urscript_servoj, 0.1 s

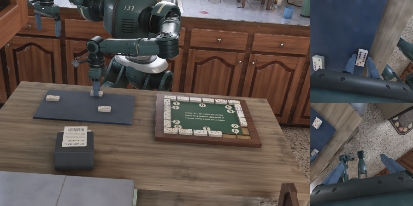R joints 120 53 -97 119 -66 97 -114, 364 -203 1063, 0 0 -100, 0 -100 0, 110. L joints 93 35 -102 114 -91 80 22, 393 107 877, -1 1 -100, -83 -55 0, 31. Torso joints 352. Base. Camera 1454 1059 1647, -74 -46 -50, -56 83 7
servoj([2.1026, 0.9305, -1.6908, 2.0687, -1.1451, 1.6897, -1.9969]) # right
rq_move(0) # right
servoj([1.6299, 0.6092, -1.7755, 1.9816, -1.5913, 1.4044, 0.3811]) # left
rq_move(184) # left
set_torso([0.352])
set_base([0.000, 0.000, 0.0000])

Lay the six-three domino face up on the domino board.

rq_move(221) # left
